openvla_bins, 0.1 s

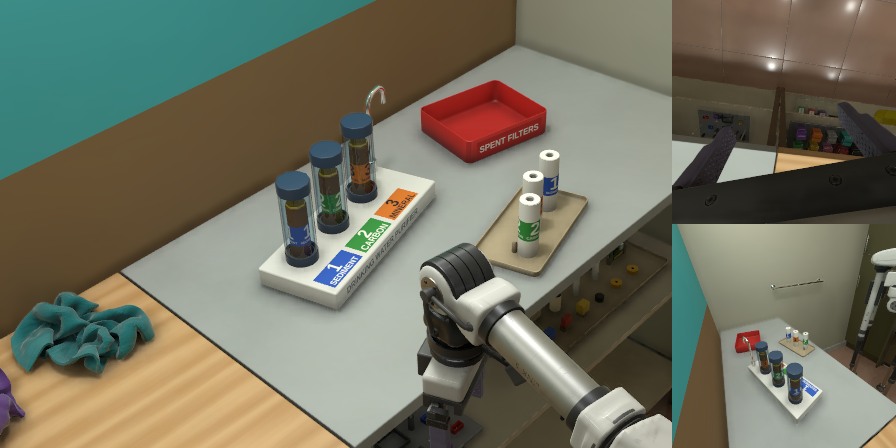R 149 240 1193, 8 80 59, -42 56 -71, 110. Base. Camera 1949, -8 -80 -59

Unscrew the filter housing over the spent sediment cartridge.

128 128 128 128 128 128 255 128 128 128
